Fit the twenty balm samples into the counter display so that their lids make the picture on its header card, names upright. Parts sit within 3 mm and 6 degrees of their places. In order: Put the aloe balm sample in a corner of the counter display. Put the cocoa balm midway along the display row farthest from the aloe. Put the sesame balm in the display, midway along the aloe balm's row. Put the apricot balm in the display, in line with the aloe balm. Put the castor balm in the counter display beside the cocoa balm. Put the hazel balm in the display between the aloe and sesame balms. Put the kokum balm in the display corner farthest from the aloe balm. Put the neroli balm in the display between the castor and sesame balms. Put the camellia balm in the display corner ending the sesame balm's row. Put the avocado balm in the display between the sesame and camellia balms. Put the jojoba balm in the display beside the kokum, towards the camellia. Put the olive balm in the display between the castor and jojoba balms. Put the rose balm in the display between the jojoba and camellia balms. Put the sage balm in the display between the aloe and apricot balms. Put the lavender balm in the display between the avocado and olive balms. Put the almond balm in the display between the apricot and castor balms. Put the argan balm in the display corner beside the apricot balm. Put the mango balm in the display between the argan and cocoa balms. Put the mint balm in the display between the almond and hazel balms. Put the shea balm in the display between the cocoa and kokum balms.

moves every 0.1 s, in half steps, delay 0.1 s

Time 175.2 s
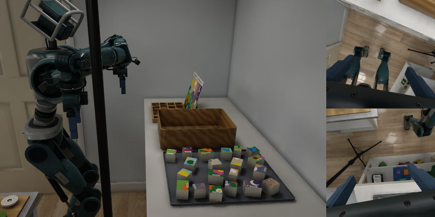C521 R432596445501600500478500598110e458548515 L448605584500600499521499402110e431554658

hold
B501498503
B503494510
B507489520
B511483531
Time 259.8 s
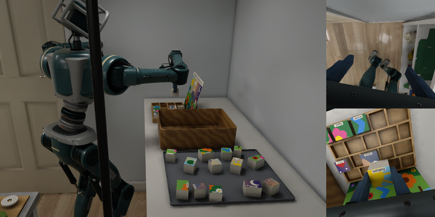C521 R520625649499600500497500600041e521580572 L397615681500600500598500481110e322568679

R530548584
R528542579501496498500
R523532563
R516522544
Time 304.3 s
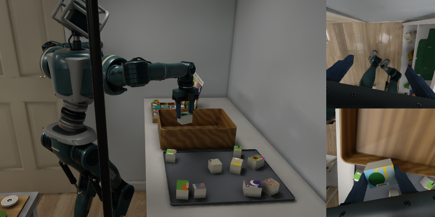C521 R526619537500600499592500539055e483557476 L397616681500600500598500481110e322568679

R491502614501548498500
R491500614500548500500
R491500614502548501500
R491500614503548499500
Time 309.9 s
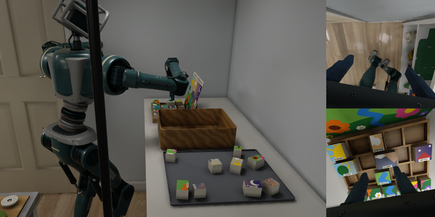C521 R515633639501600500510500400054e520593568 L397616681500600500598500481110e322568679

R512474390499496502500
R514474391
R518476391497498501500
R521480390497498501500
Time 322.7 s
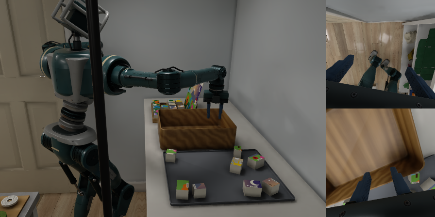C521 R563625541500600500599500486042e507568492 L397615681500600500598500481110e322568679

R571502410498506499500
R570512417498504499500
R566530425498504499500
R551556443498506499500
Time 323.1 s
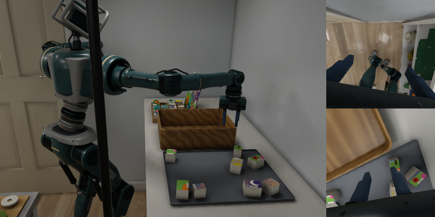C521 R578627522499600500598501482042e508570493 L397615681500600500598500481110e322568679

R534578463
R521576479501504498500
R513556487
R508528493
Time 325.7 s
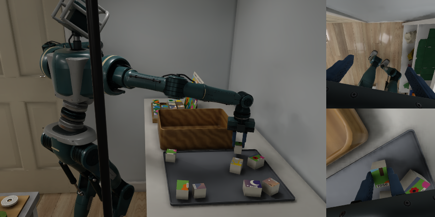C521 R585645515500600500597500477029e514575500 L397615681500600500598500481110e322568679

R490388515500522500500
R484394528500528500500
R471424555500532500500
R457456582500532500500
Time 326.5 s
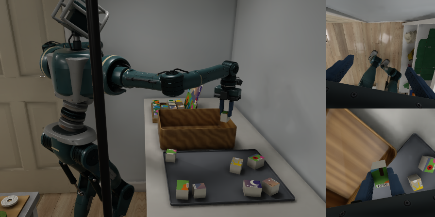C521 R572619539500600500581500441029e510571496 L397615681500600500598500481110e322568679

R445502602502532501500
R445502602502532501500
R445500602502532501500
R445500602502530501500
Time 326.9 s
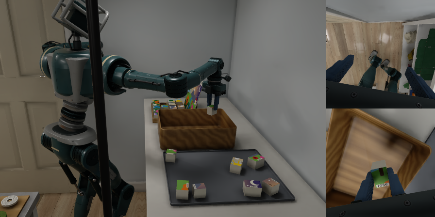C521 R560619561500600500565500424029e514574501 L397615681500600500598500481110e322568679

R447500603500532500500e532524556
R447502603500532500500
R445500602502532501500
R446502600502532501500
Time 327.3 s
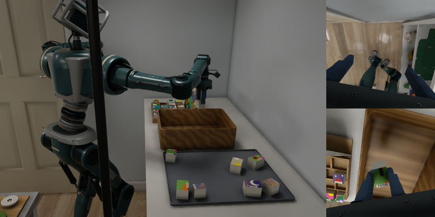C521 R549619582500600500546500411029e520579512 L397615681500600500598500481110e322568679

R445500602502532501500
R445502602500532500500
R446508600500532500500e513518591
R446514600502530501500e508514593
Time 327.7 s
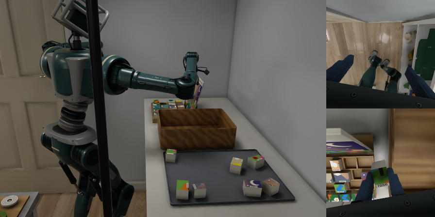C521 R537619604500600500525500403029e525585530 L397616681500600500598500481110e322568679

R446520600502526501500e501514592
R447526599500520500500e497506588
R448530597500512500500e491502589
R448530597e485506589
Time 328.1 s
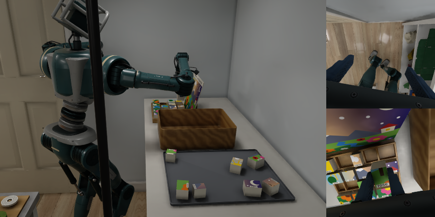C521 R526624625500600499508499400029e525587549 L397615681500600500598500481110e322568679

R448530597
R447530599
R447528599
R448528597
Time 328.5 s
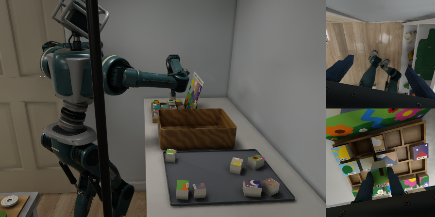C521 R514630645500600499507499400029e521589569 L397615681500600500598500481110e322568679

R450528596
R454526589
R463520571
R473514549
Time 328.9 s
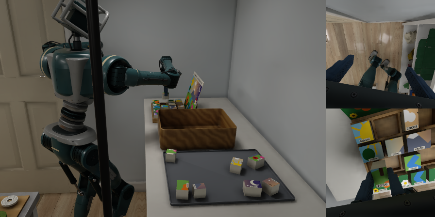C521 R503636666500600499507499400029e508590592 L397616681500600500598500481110e322568679

R488508525
R496502507
R500500500
hold
R500502500
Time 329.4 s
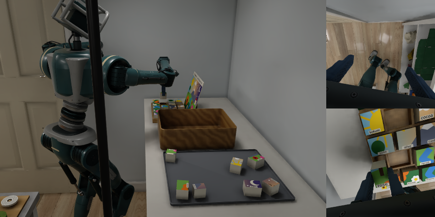C521 R501637669500600500507500400029e505590595 L397615681500600500598500481110e322568679

R503512499
R504524497
R502532496
R499534497
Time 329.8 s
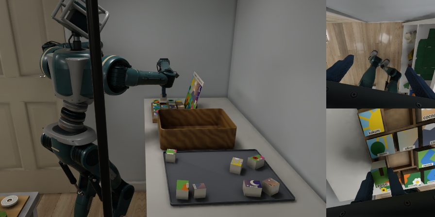C521 R502641669500600500507500400029e505591594 L397615681500600500598500481110e322568679

R500530500
R500524500
R500524500
R500524500
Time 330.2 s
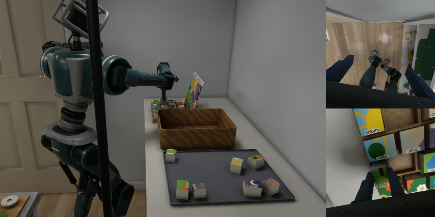C521 R502647669500600500507500400029e505594594 L397615681500600500598500481110e322568679

R500520500
R500514500
hold
hold
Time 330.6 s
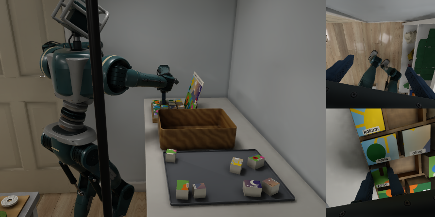C521 R502650669500600500507500400029e504596594 L397615681500600500598500481110e322568679

hold
hold
R500500500500500500509
hold
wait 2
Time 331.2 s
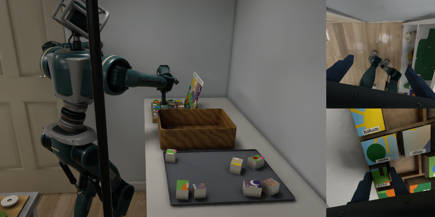C521 R502650669500600500507500400038e504596594 L397615681500600500598500481110e322568679

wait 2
R501476498
R503452490500502500500
R510440462500514500500
R517446430500526500516
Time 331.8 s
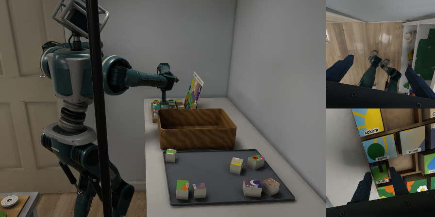C521 R502646668500600500506500400038e506594593 L397615681500600500598500481110e322568679

R524458407500534500500
R526470397500536500500
R527474395499536502500
R527474395499536502500
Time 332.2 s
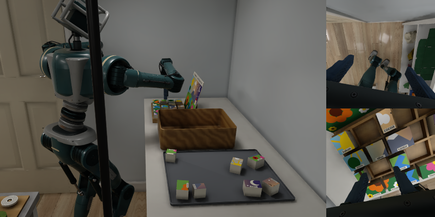C521 R506636651501600501485501401054e517593577 L397615681500600500598500481110e322568679

R525474394499536502500
R525474394499538502500
R525474394499538502500
R527474395498536499500
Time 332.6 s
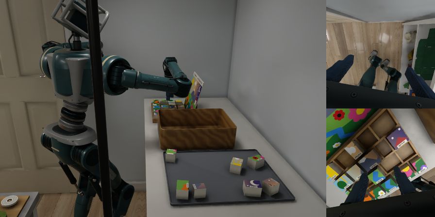C521 R512631629500600501459501409054e524592556 L397615681500600500598500481110e322568679

R528476393498536499500
R526478393499536502500
R527482395499536502500
R527486395499536502500
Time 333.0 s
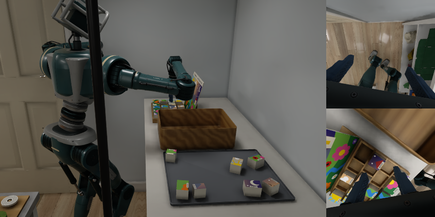C521 R518626607501600501437501422054e525587533 L397616681500600500598500481110e322568679

R528488393499534502500
R526488393500534500500
R526488393498536499500
R527488395497536501500
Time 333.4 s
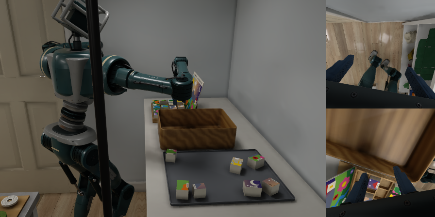C521 R524623585500600501419501441054e519579510 L397615681500600500598500481110e322568679

R527490395499536502500
R528490393500534500500
R526488397500534500500
R524488407500532500500e435466446
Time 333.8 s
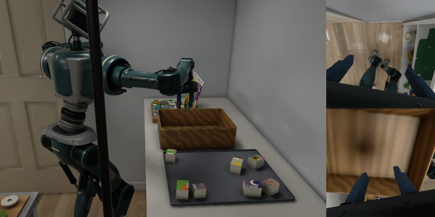C521 R530621562500600501407500464054e506567491 L397615681500600500598500481110e322568679

R519492425498524499500
R513496446498516499500
R507498472500510500500
R504498493500504500500
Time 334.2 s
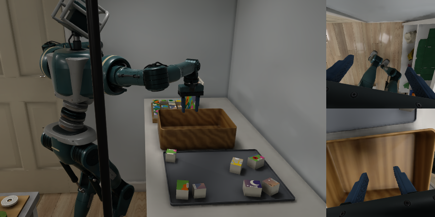C521 R534619546500600500402500482054e494561482 L397615681500600500598500481110e322568679

hold
R500500500
B499500499
B494505496
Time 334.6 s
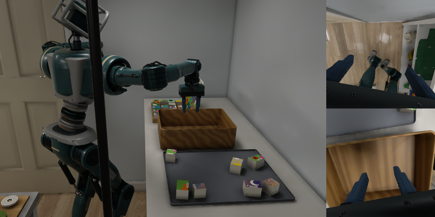C521 R534618545500600500401500484054e494561481 L397616681500600500598500481110e322568679

B484513490
B473522483
B466527479
B465529479
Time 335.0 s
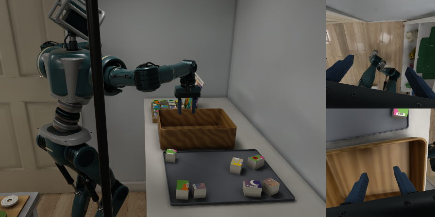C521 R524619537500600500401500487054e478561474 L392616678500600500597500478110e315568679

B470525481
B479518486
B490508494
hold
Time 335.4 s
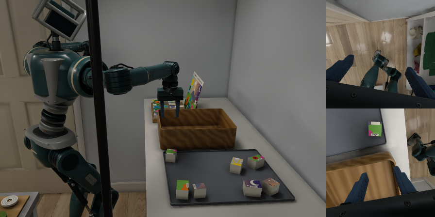C521 R508618528501600500400501492054e463561467 L383615675501600500596499473110e308568679

hold
hold
hold
hold
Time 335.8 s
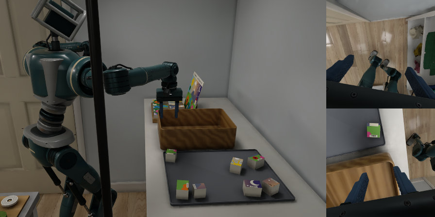C521 R508619528500600500400500492054e462561467 L383616675500600500596500473110e307568678

hold
R503512475500506500500
R507524450500512500500
R510542427500518500500
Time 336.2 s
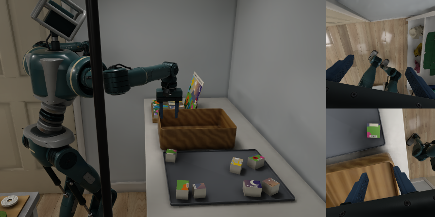C521 R508620524500600500400500495054e459560466 L383616675500600500596500473110e307568679

R510560420500522500500
R509578428500524500500
R507586445500522500500e495502497
R505574462500518500500e504510500
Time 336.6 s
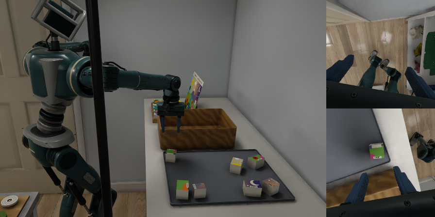C521 R510632511500600501400500509054e454557464 L383615674500600500596500473110e307568678

R503552477498512499500
R501528489498506499500
R500508496
hold
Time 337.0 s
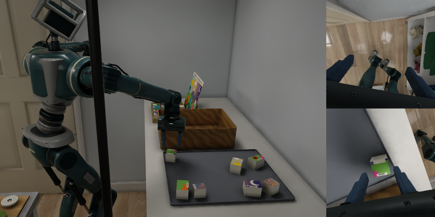C521 R511644505500600500402500518054e455559464 L383615674500600500596500473110e307568678

hold
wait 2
R499500502
R501500503
hold
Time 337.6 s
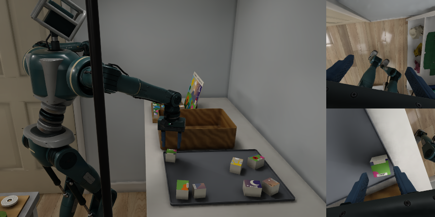C521 R511643505500600500402500518054e455559464 L383615674500600500596500473110e307568678

hold
hold
R499518497500502500500
R497534496
R497540496502502501500
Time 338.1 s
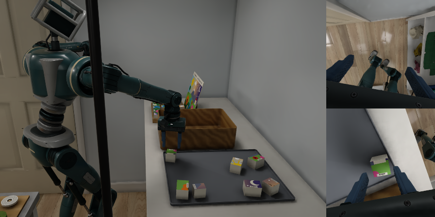C521 R511645505500600500402500519054e455559464 L383615675500600500596500473110e307568678

R498536499502502501495
R500526500500500500500
R500516500
hold
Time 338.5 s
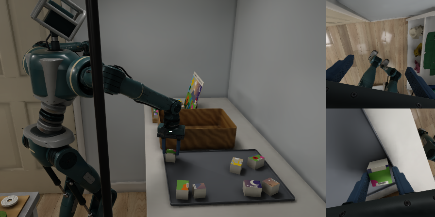C521 R511652504500600500402500520049e458560465 L383615674500600500596500473110e307568678

hold
hold
R500500500500500500490
hold
R500502500
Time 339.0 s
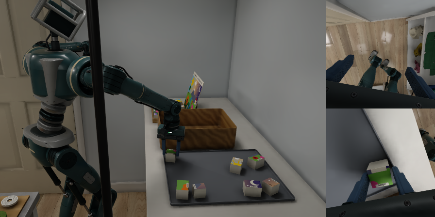C521 R511653505500600500402500519048e458560465 L383615674500600500596500473110e307568678

hold
hold
hold
R500474500
R500444500e478492491
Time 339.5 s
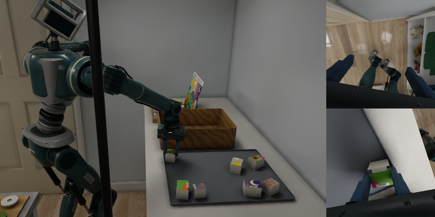C521 R511653505500600500402500519041e458560465 L383615675500600500596500473110e307568678

R501414507500490500500e470492488
R499398515500480500500e472494488
R498394530500468500500
R498400548500458500500
